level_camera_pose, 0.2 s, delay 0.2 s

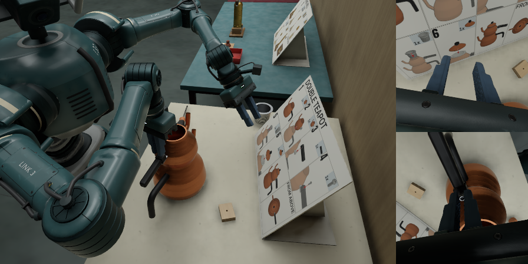R -129 485 492, 0 100 -1, -84 0 54, 8. L 140 517 641, 46 81 -36, -62 0 -79, 35. Base. Camera 706, -4 66 75, 100 5 0
R468621373500600499416500554008 L535629410546581464438500421035 B500500500

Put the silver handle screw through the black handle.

R468622373500600499416500554000
